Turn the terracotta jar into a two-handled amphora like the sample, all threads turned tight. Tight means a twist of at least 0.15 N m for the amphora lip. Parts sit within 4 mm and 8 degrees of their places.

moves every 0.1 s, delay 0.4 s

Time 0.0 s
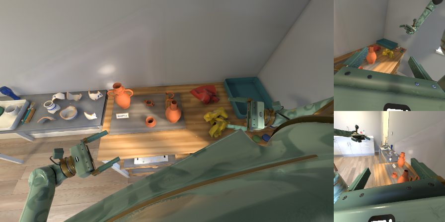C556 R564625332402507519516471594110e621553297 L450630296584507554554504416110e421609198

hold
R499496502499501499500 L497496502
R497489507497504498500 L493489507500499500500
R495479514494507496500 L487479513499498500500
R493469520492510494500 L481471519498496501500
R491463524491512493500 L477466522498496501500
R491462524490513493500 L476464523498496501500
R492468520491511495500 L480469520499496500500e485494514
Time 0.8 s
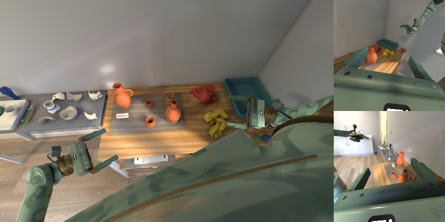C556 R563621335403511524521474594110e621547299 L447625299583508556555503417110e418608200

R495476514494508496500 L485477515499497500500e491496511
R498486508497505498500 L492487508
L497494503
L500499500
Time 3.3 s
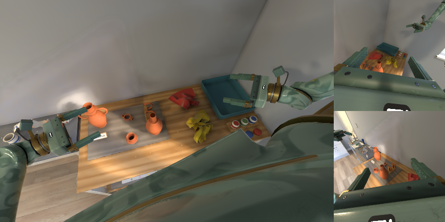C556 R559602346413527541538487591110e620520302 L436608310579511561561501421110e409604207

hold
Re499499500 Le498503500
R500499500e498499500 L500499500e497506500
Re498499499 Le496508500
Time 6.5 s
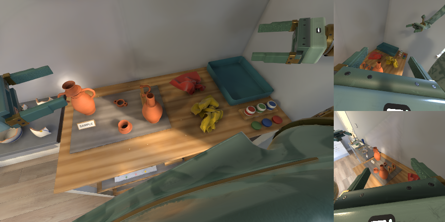C556 R560553343413528541538487591110e603477282 L438559307579511561561501421110e390589212

hold
hold
hold
hold
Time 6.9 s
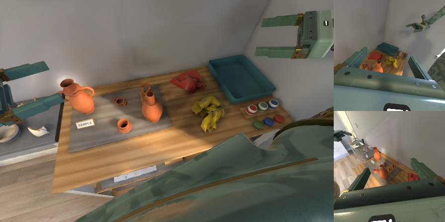C556 R561550343413527541538487591110e601476280 L438556307579511561561501421110e389588212

hold
Re498502499 Le498501501
R500499500 L500499499
Re497504495 Le497504503
Re501507490 Le496505504
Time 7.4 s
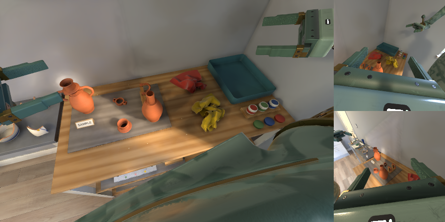C556 R561549342413527541538487591110e601475279 L438555307579511561561501421110e389588212

Re506513483 Le495506505
R500499499e511517478 Le494505506
R500499499e513521475 Le494507507
Re514526473 Le493508508
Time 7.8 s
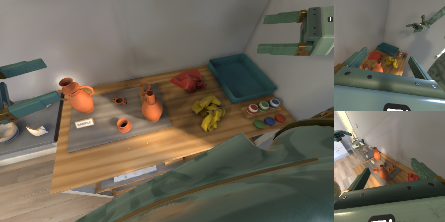C556 R561547342413527541538487591110e601475277 L438553306579511561561501421110e388587213

R500499500e514530473 Le492508508
Re514533473 L500499500e491508509
R500498500e513536475 Le491509510
Re512539477 L500499499e491509510
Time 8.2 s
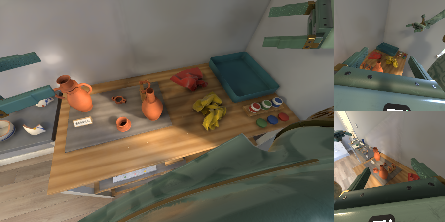C556 R561543341413527541538487591110e605476269 L439548306579511561561501421110e386584214

R500499499500500501500e511540480 Le489507509
Re510540483 Le486502506
R500499500e508539486 Le482495502
Re506538489 L501499499e481491499
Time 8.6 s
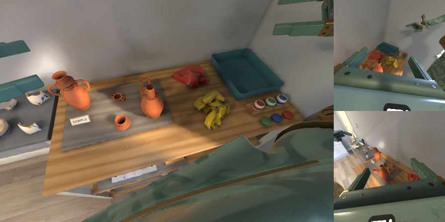C556 R562534340413528541539487591110e612484254 L439540304579511561561501421110e382580217

Re505537492 Le482490499
Re504535494 Le484490499
Re503533496 Le486491499
R500499499501499500500e501530497 Le488492499
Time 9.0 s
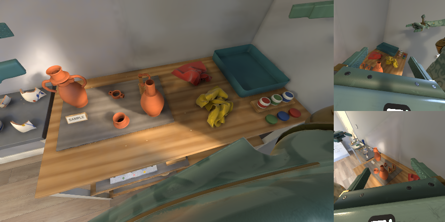C556 R563524337413527541539487591110e617491245 L441530302579511561561501421110e377569216

Re500528499 L500500499e489494500
Re499527500 Le491495501
Re498527500 Le492496502
Re497526501 L500500500e493498503
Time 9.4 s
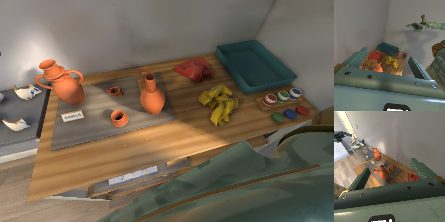C556 R565517335413527541539487591110e619494241 L442522299579511561561501421110e373559213

Re497525502 Le494500503
R500500500e497523503 Le495500503
Re498519503 Le496499502
Re498515503 L500500499e497499501
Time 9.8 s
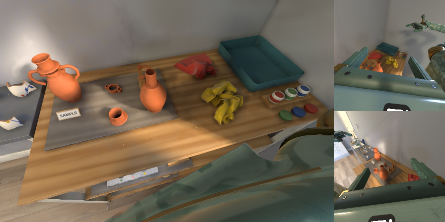C556 R566508332413527541538486591110e620496238 L443514296579511561561501421110e371547210

Le498500500
Re499509502 Le499500500
L500501500
R499501500e500506501 Le499500500
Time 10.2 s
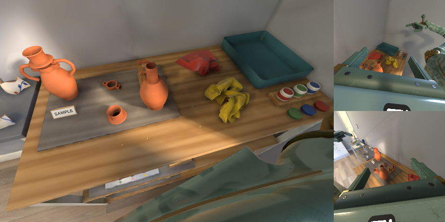C556 R568499329413527541538487591110e620497236 L445505293579511561561501421110e370538208

hold
R500501500
hold
hold
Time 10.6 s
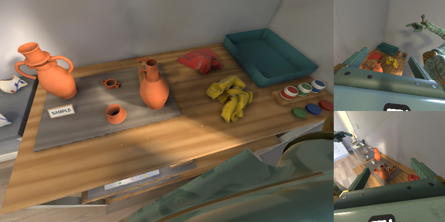C556 R568496327413527541538486591110e621497235 L446502292579511561561501421110e370535207

hold
L498506507504500503500
L496513516509501508500
L494522527515501513500
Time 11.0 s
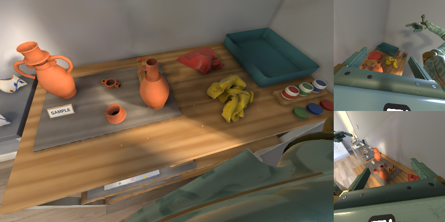C556 R569495327413527541538486591110e621497235 L446501291579511561561501421110e370534206

L493530535519500518500
L493536537521500521500
L494538536522501523500
L496538533522502524500
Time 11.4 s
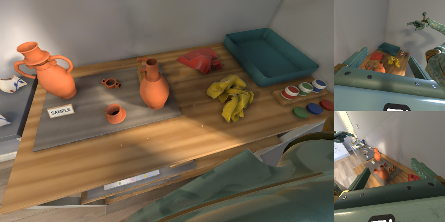C556 R569495327413527541538486591110e621497235 L445503294578511561561509421110e370536208

L498538531522502525500
L499536527521503525500
L499535524520503526500
L499533522520504526500
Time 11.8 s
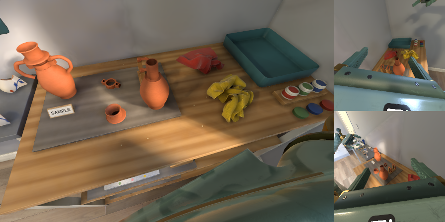C556 R568495327413527541538486591110e621497235 L442519311575516564548553430110e373547220

L499532520520505526500
L500531518519506526500
L500530517519506526500
L501528516519507526500
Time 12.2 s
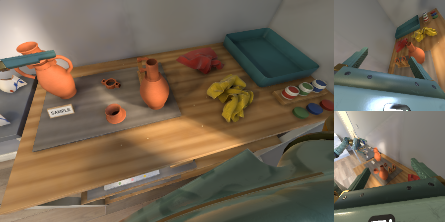C556 R569495327413527541538486591110e621497235 L442534322571523566520584450110e377555227

L501527515519507526500
L500526513518508526500
L500525512518508526500
L500523512518509525500
